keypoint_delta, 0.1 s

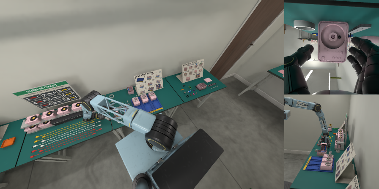R -348 1055 512, 86 38 34, -37 0 93, 100, tips 0 -63 176, 30 61 178, 0 60 178, -30 61 178. Camera 1936, 0 80 60, 100 0 0

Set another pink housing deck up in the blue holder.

R507503506494501516506502483t500511500i500492500m500491500r500492500
